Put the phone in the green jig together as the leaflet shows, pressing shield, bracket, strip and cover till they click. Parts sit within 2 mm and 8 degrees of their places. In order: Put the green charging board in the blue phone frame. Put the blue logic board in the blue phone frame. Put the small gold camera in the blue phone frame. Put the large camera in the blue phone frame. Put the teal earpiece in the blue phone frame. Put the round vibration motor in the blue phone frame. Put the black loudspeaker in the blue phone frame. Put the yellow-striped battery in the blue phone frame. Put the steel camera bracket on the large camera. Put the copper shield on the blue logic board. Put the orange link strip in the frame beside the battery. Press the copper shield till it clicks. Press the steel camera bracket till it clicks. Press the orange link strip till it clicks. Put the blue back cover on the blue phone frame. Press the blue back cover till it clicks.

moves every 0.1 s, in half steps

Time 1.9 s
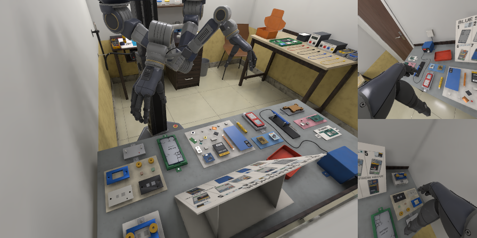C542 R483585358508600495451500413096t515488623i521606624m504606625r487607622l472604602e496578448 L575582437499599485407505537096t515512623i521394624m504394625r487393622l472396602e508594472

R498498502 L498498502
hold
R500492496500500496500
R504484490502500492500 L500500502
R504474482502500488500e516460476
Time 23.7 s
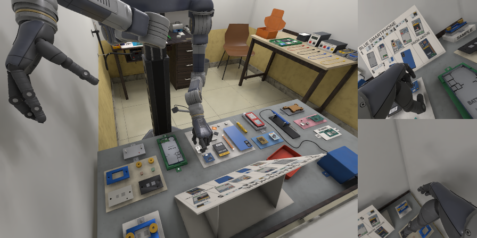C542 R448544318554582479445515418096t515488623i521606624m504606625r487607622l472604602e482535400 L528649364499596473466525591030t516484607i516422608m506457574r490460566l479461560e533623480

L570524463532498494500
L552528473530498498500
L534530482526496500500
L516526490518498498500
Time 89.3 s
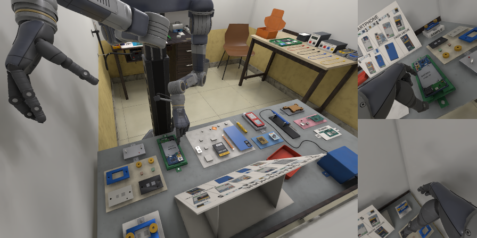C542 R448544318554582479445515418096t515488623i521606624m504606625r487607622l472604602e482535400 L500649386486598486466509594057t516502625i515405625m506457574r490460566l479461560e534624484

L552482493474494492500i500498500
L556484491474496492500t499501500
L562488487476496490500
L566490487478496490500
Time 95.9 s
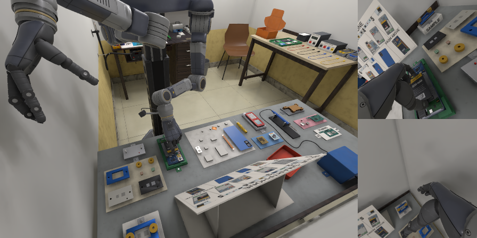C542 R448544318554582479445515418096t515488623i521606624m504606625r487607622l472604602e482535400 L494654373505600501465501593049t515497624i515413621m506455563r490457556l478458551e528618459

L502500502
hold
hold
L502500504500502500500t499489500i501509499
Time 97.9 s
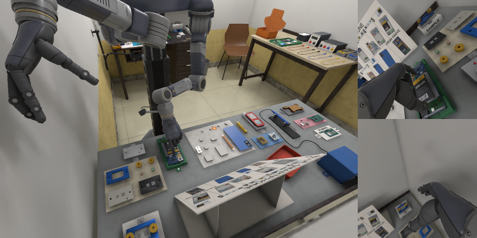C542 R448544318554582479445515418096t515488623i521606624m504606625r487607622l472604602e482535400 L494652373505600502465500594057t515502624i515405625m506457574r490461564l478461558e528617459

Lm500500501r500500502
L500498502l501500501
Lr500499501
L500496502r500499501
L500482502
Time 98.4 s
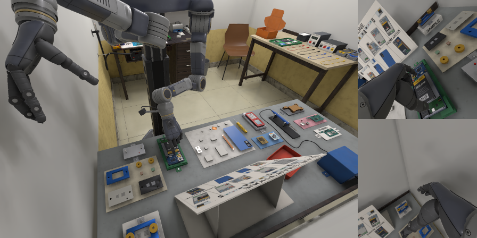C542 R448544318554582479445515418096t515488623i521606624m504606625r487607622l472604602e482535400 L494651373505600502465500594056t515502624i515405625m506457574r490460566l479461559e528617459

L500470502
L502478502
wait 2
L500498502
Li500499500
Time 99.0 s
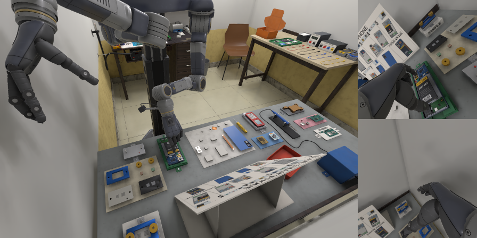C542 R448544318554582479445515418096t515488623i521606624m504606625r487607622l472604602e482535400 L494647373505600502465500594056t515502624i515405625m506457574r490460566l479461560e528617458

Lt517490502i501491498m500500505r500500501
Lt544467496i504475491m498489531r499500517l500502505
Lt557440479i508465483m497446551r496474548l496493528
Lt540422460i509462475m498402530r491422547l487460544
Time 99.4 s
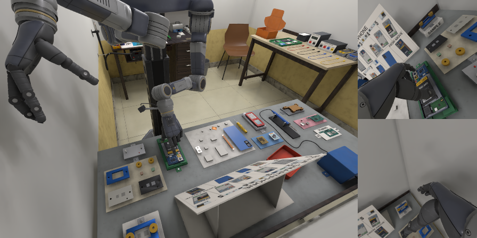C542 R448544318554582479445515418096t515488623i521606624m504606625r487607622l472604602e482535400 L494647373505600502465500594045t556474622i518382618m504446607r490460586l481462568e528617458

Lt504424453i508475480m500401496r493402519l479423524
Lt485449466r496418484l483424499
Lt481473482i502499498m501488492r501471485l494456487
Lt490494499i497511511m500507506r501495495l499489492
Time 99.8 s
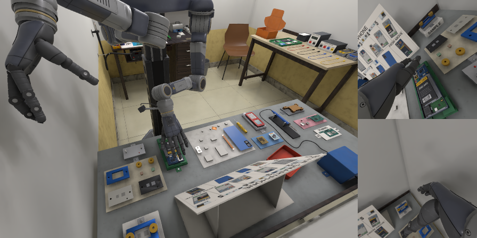C542 R448544318554582479445515418096t515488623i521606624m504606625r487607622l472604602e482535400 L494647373505600502465500594030t562399574i526358598m504350605r483360603l459383591e528617458

Lt495513510i491540527m499547521r501525514l501508506
Lt490529515i490572528m500588500r503567511l506539514
Lt479541509i495579515m502590468r506592478l516571494
Lt468546498i499554502m503559452r506573453l516568467
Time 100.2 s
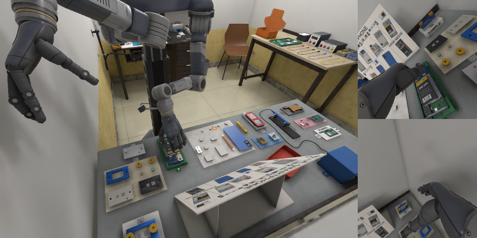C542 R448544318554582479445515418096t515488623i521606624m504606625r487607622l472604602e482535400 L494647373505600502465500594000t548422588i516424629m504437613r486427615l470421604e528617458

Li501523497r504533452l507541460
Lt485518494i500508498l505510471
Lt494506497i500501500m500501494r500500492l504500489
L500498504498500500500t498501497i500503499m500500496r500500497
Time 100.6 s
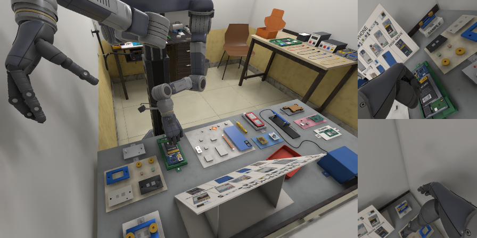C542 R448544318554582479445515418096t515488623i521606624m504606625r487607622l472604602e482535400 L494647373505600502465500594000t524455583i517450625m506457578r490460568l477461562e528617458

L500490508490500498500t498501499l501500498
L498484516480500496500t499501498
L496490530470500494500t499500498
L492500540466500494500t499500499
